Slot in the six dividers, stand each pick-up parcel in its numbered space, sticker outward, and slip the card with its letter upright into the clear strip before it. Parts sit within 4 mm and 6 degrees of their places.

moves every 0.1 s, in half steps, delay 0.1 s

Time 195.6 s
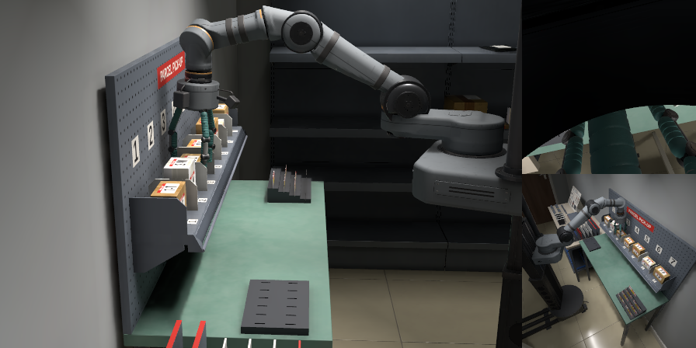C517 R459615656494600500456498590089e521537651

R520448519506502498460
R532460539512504499460
R548472565518506497460
R563482588521506494460
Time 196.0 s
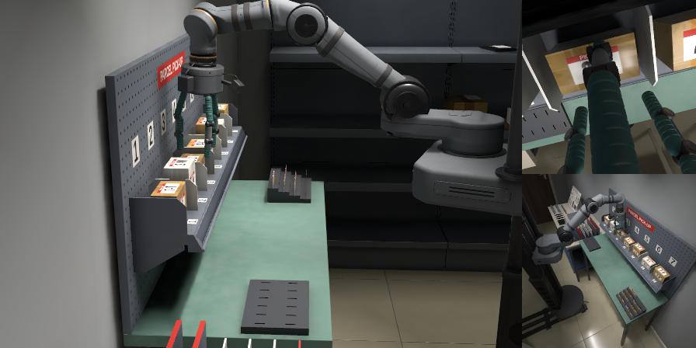C517 R464605662494600506458492590074e528530653

R568498601523506491460
R568516605523506491461
R564532607522506490500
R561542605522506490500
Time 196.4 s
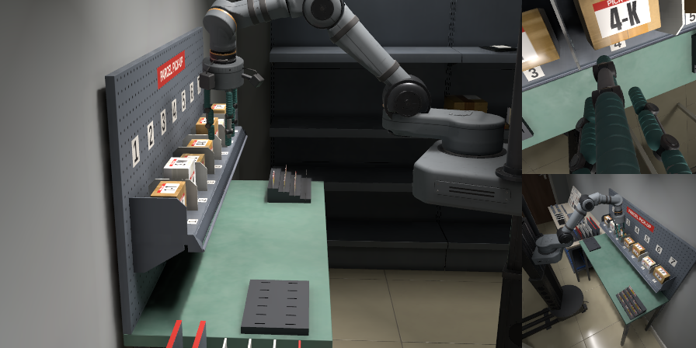C517 R478606684500597523462479590038e536523659

R557552606520504490500
R555556605521502492500
R554556603519500493500
R554556601519500493500
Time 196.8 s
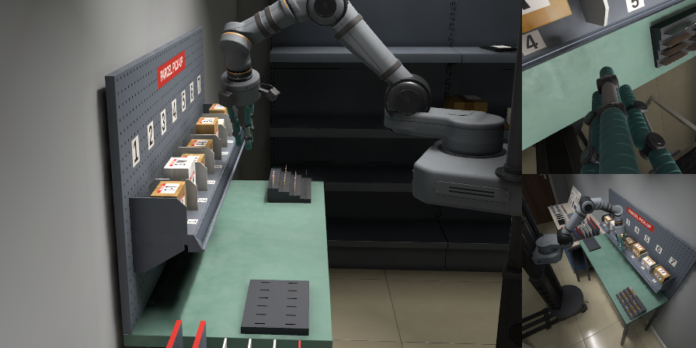C517 R491617707507592538462468587022e537525668

R554560603517500495500
R553560599515498496500
R556560601513498496500
R554562601514498498500
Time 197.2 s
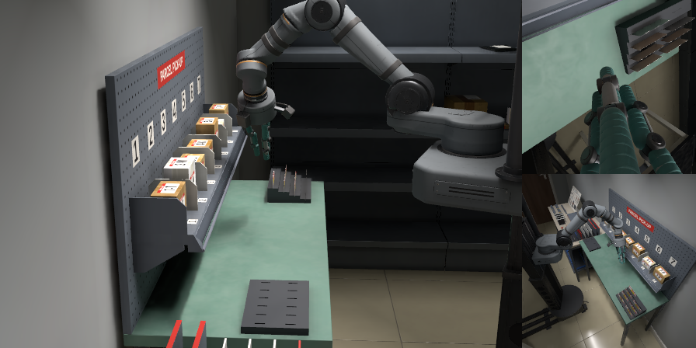C517 R503630730511587549459459582022e537530679

R554560601513496501500
R555560599511494501500
R555562597507494502500
R554562593505494505500
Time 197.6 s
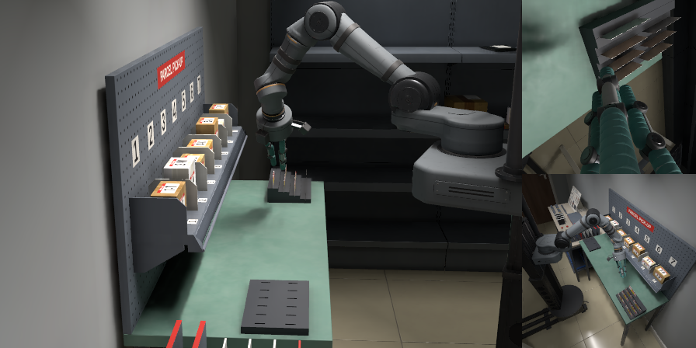C517 R515644752510582556457453577022e540538695

R543554579505494505500
R534546559504494505500
R516532535
R506520515502498501500
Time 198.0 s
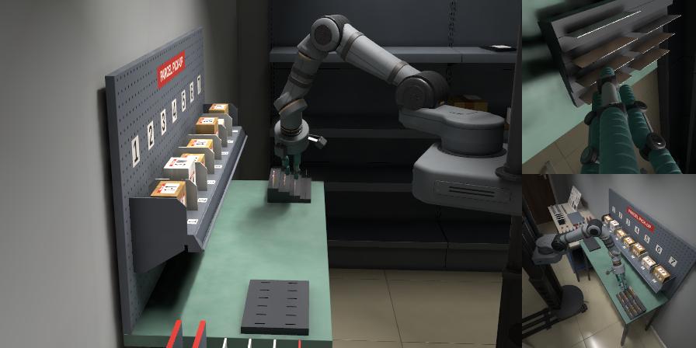C517 R525655767505581558455450574022e545546706

hold
hold
hold
hold
